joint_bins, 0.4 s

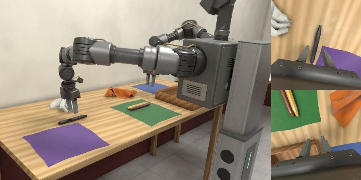R joints 109 14 -128 84 -59 22 -111, 593 -175 912, 0 0 -100, 100 1 0, 34. L joints 96 48 -111 72 -70 18 27, 578 437 866, 0 -17 -98, -100 -2 0, 44. Torso joints 702. Base. Camera -481 1079 1346, 67 -69 -28, -70 -71 7

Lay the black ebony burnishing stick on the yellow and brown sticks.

128 128 128 128 128 128 128 79 123 127 128 125 132 127 127 95 128 128 128 128
